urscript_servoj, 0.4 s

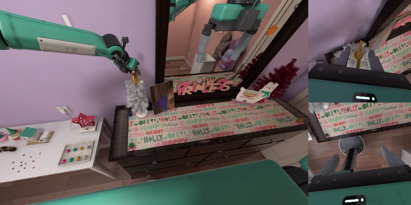R joints 154 50 -119 112 -47 98 -126, 428 -261 560, 0 0 -100, 0 -100 0, 110. L joints 125 21 -124 96 -83 40 -138, 686 18 383, 49 -31 -82, -54 -84 0, 48. Torso joints 805. Camera 135 -13 696, 68 -10 -73, -15 -99 0
servoj([2.6826, 0.8777, -2.0792, 1.9464, -0.8209, 1.7189, -2.1956]) # right
rq_move(0) # right
servoj([2.1788, 0.3691, -2.1584, 1.6839, -1.4415, 0.7035, -2.4083]) # left
rq_move(145) # left
set_torso([0.805])

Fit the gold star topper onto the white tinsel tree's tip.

servoj([2.6839, 0.8780, -2.0787, 1.9480, -0.8201, 1.7190, -2.1941]) # right
servoj([2.2247, 0.4127, -2.1468, 1.7437, -1.4305, 0.7300, -2.4023]) # left
rq_move(138) # left
